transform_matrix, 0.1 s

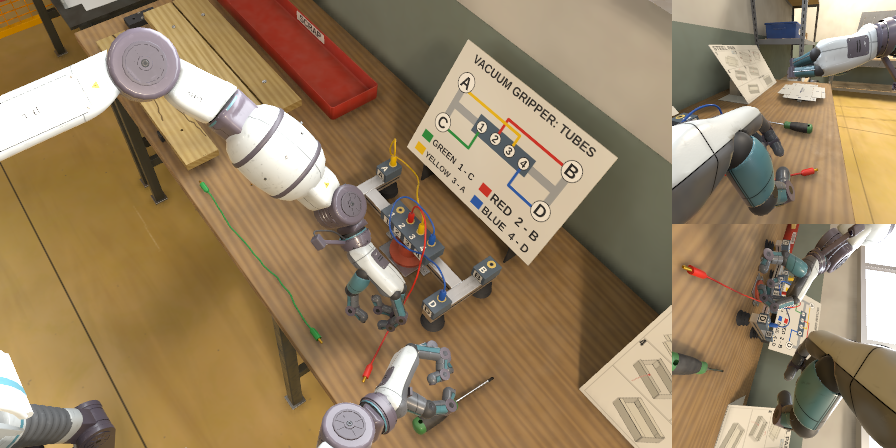R 705 -449 193, 77 -50 -40, 57 81 9, 9, tips 24 37 133, 26 80 136, 9 54 92. L 686 -243 87, -41 -34 -85, -53 84 -8, 9, tips 24 -37 133, 26 -79 135, 9 -55 93. Camera 321 -635 1229, 32 46 -83, 82 -57 0
right matrix: -0.286 0.573 0.768 0.705 0.300 0.815 -0.496 -0.449 -0.910 0.089 -0.405 0.193; gripper: 0.009; thumb: 0.024 0.037 0.133; index: 0.026 0.080 0.136; middle: 0.009 0.054 0.092
left matrix: -0.739 -0.532 -0.413 0.686 -0.418 0.843 -0.337 -0.243 0.528 -0.076 -0.846 0.087; gripper: 0.009; thumb: 0.024 -0.037 0.133; index: 0.026 -0.079 0.135; middle: 0.009 -0.055 0.093

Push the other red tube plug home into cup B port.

right matrix: -0.285 0.575 0.767 0.706 0.300 0.814 -0.498 -0.449 -0.910 0.088 -0.404 0.194; thumb: 0.024 0.038 0.133; index: 0.025 0.080 0.136
left matrix: -0.635 -0.588 -0.501 0.669 -0.454 0.808 -0.374 -0.276 0.625 -0.010 -0.781 0.058; thumb: 0.023 -0.037 0.133; middle: 0.009 -0.055 0.092
